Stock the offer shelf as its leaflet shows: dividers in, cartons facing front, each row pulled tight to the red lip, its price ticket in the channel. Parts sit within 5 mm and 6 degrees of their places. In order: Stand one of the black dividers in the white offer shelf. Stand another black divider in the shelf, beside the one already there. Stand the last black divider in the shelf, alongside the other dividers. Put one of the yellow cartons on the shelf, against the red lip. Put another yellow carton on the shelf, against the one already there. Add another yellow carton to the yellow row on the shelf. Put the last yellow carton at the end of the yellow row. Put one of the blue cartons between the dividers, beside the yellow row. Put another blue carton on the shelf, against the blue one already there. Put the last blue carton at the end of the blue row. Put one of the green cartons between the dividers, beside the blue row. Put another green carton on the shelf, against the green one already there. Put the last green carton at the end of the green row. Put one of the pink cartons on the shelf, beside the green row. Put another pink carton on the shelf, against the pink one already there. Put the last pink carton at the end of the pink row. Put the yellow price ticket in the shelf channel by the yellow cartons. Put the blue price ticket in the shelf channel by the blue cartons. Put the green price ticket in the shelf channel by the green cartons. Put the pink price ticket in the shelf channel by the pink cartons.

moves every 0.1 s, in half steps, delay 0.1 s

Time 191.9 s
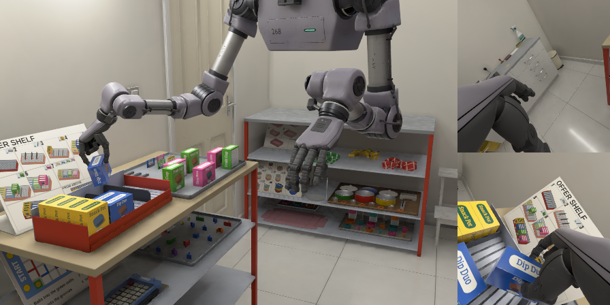C514 R389591584515599508402514516024t515519624i523572626m505545563r488543556l472540551e476546614 L541573473500600500572500569096t515512623i526395624m505394625r484394622l460398603e605555547

R470494445503558495500t502513498i499487497
R477494456503546495500
R486496474502526498500t502512498i499488497
hold
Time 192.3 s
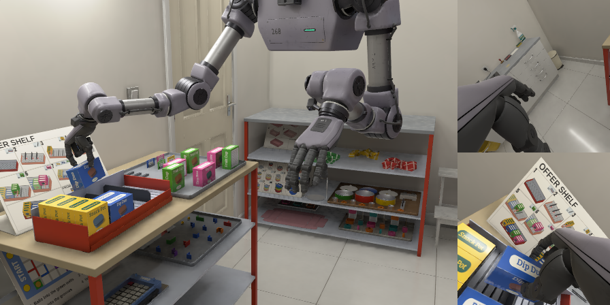C514 R384590574521598503414517549024t515519624i523572626m505545563r488543556l472540551e469538599 L541573473500600500572500569096t515512623i526395624m505394625r484394622l460398603e605555547

hold
Rt502513498
Rt502514497i499487497
R502514498
